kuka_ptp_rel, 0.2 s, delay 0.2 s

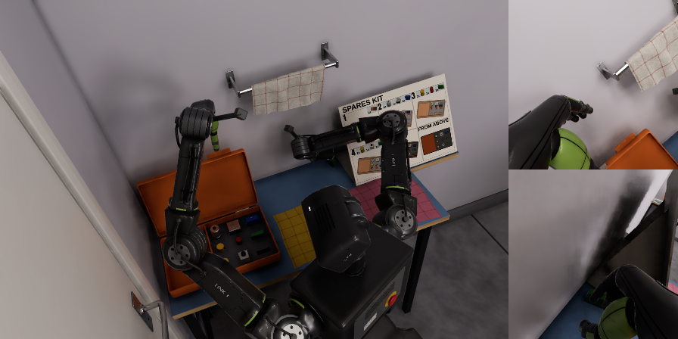R joints 122 52 -124 108 71 -107 155, 479 -392 60, 30 -15 -94, -22 -97 8, 16, tips 15 25 124, 15 68 125, 6 44 74, -10 40 66, -21 39 59. L joints 125 13 -51 63 80 -93 22, 481 14 470, 28 -20 -94, -77 54 -34, 96, tips 15 12 123, 21 -106 124, 4 -106 125, -13 -107 122, -28 -104 102. Torso joints 231. Base. Camera -311 444 1152, 60 -40 -69, -67 -73 -15

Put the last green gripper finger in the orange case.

R: PTP_REL {A1 0.08, A2 0.25, A3 -0.02, A4 0.14, A5 -0.11, A6 -0.05, A7 -0.12}
